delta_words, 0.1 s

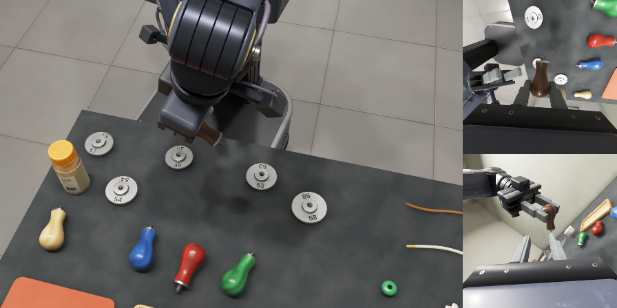R -27 563 497, 24 -28 -93, -53 76 -37, 36. L -59 539 427, -18 94 28, -43 19 -89, 34. Camera 721, 0 82 57, 100 0 0

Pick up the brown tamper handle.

R right 9 up 1 near 13 tipaway 0 L right 24 up 8 away 16 tipaway 6 ccw 8 tipright 2 close 33
